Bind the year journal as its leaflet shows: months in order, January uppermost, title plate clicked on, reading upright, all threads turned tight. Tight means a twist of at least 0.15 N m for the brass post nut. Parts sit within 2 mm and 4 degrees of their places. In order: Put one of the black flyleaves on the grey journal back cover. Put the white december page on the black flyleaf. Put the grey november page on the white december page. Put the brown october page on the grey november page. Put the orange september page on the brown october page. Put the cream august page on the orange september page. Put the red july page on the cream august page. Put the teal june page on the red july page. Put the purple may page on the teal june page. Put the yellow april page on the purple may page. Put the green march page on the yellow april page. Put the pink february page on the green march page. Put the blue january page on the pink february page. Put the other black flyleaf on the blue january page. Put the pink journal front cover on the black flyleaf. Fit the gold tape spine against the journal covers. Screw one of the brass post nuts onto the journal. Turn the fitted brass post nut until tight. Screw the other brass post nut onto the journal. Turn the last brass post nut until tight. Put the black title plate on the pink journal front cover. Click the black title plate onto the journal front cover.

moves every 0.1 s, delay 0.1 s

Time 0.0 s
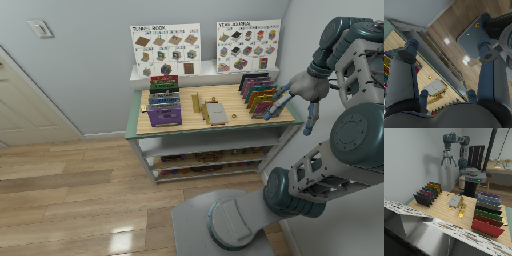C550 R592600352500600500403500477160t500407658i593500658m500593658r407500658e571545284 E486551

hold
R500497500
R500490500e500491500
R500482500e500482500
R500477500e500478500
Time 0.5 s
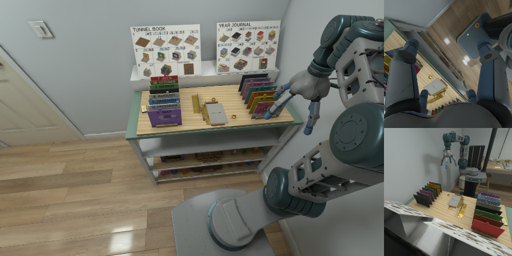C550 R592599352500600500403500477160t500407658i593500658m500593658r407500658e571545284 E486551

R500476500e500479501
R500479500e500479500
R500486500e500480499
hold
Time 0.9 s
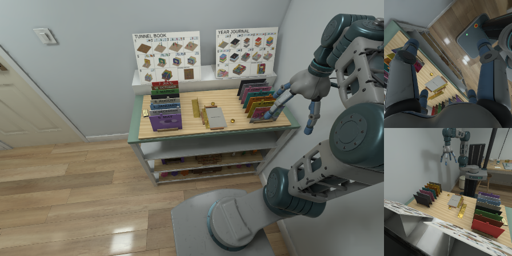C550 R592600352500600500403500477160t500407658i593500658m500593658r407500658e571545284 E486551

hold
hold
hold
hold
B500500498
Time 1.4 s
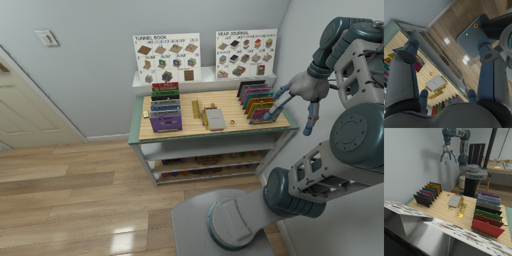C550 R592600352500600500403500477160t500407658i593500658m500593658r407500658e571545284 E486551

B502500490
B504500477
B506500462
B508500450
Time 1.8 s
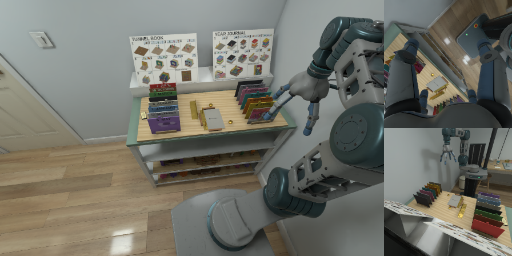C550 R592600352500600500403500477160t500407658i593500658m500593658r407500658e572545284 E486551

R501500499 B510499440
B512499433
B512499429
B512499429
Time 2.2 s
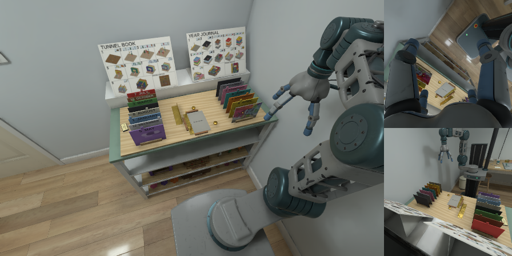C550 R592600352500600500403500477160t500407658i593500658m500593658r407500658e572545283 E486551

B512499430
B511499435
B510499443
B508500454
